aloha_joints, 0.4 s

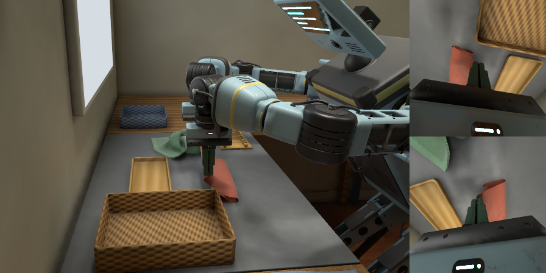R joints 127 24 -83 84 92 -98 -27, 573 -109 94, -1 0 -100, -100 3 1, 2. L joints 129 23 -86 82 94 -97 -33, 580 110 92, -1 0 -100, 100 -4 -1, 2. Torso joints 284. Base. Camera 719 987 472, -14 -94 -31, -99 14 2
[2.253, 0.406, -1.503, 1.431, 1.639, -1.686, -0.575, 0.02, 2.220, 0.419, -1.445, 1.474, 1.606, -1.717, -0.476, 0.02, 0.284, 0.000, 0.000, 0.000]

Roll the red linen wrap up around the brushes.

[2.177, 0.323, -1.537, 1.221, 1.564, -1.608, -0.709, 0.00, 2.151, 0.352, -1.485, 1.280, 1.529, -1.636, -0.611, 0.00, 0.286, 0.000, 0.000, 0.000]
